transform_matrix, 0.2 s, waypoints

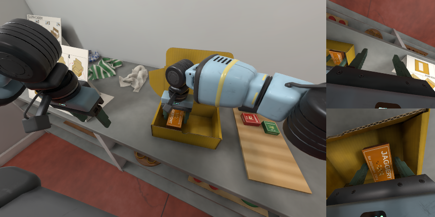R 564 65 822, 0 0 -100, -3 100 0, 74. L 389 277 943, 18 0 -98, -1 100 0, 70. Base. Camera 220 22 1220, 68 19 -71, 27 -96 0
right matrix: -1.000 -0.026 -0.002 0.564 -0.026 1.000 0.002 0.065 0.001 0.002 -1.000 0.822; gripper: 0.074
left matrix: -0.984 -0.009 0.178 0.389 -0.009 1.000 0.004 0.277 -0.178 0.003 -0.984 0.943; gripper: 0.070
base: 0.000 0.000 0.000

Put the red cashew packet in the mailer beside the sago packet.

right matrix: -1.000 -0.030 0.002 0.564 -0.030 1.000 0.003 0.065 -0.002 0.003 -1.000 0.830
